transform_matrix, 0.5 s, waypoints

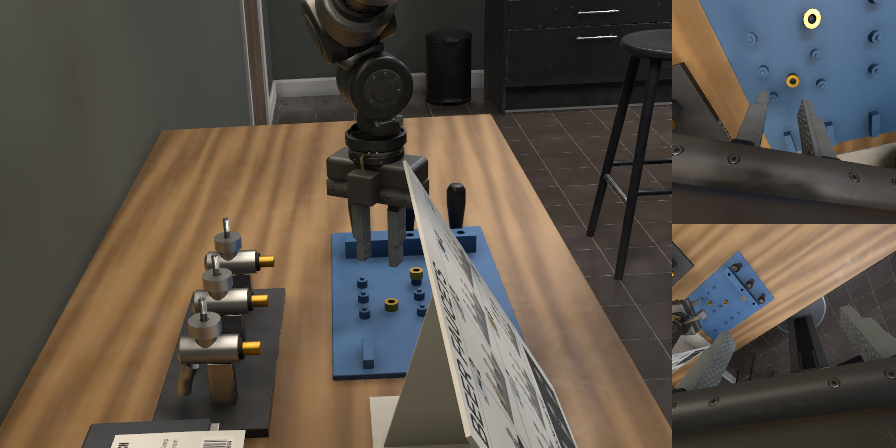R 456 20 511, 0 0 -100, 0 -100 0, 110. L 394 367 85, 0 0 -100, -99 14 0, 31. Camera 67 1291 552, 35 -85 -40, -93 -36 -5
right matrix: 1.000 0.000 0.000 0.456 0.000 -1.000 0.000 0.020 0.000 0.000 -1.000 0.511; gripper: 0.110
left matrix: -0.142 -0.990 -0.003 0.394 -0.990 0.142 0.002 0.367 -0.002 0.004 -1.000 0.085; gripper: 0.031

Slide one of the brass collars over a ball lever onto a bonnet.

right matrix: 1.000 0.001 0.000 0.456 0.001 -1.000 0.000 0.020 0.000 0.000 -1.000 0.511
left matrix: -0.143 -0.990 -0.002 0.382 -0.990 0.143 0.000 0.363 0.001 0.002 -1.000 0.047
